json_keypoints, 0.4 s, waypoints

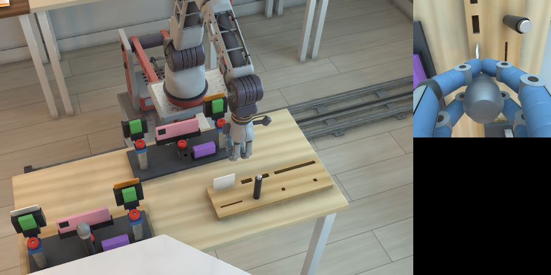R 818 -1 184, 2 -5 -100, 100 -6 2, 0, tips 19 -6 147, 18 5 146, -18 6 147, -18 -5 147. Base. Camera 1684 -419 1311, -63 23 -74, 35 94 0
{"arm": {"points": [815.7, 5.4, 304.2, 807.9, -0.1, 184.2, 827.9, -1.3, 184.6], "thumb": [18.6, -6.1, 146.6], "index": [18.4, 5.4, 146.4], "middle": [-18.4, 5.9, 147.1], "ring": [-18.4, -5.3, 146.7]}, "base": [0.0, 0.0, 0.000]}

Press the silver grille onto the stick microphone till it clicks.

{"arm": {"points": [881.9, 48.3, 280.0, 871.8, 48.1, 160.0, 891.8, 46.8, 160.0], "thumb": [18.6, 1.2, 143.0], "index": [18.4, -5.1, 141.7], "middle": [-18.4, -6.6, 141.3], "ring": [-18.4, 6.4, 141.0]}, "base": [0.0, 0.1, 0.000]}
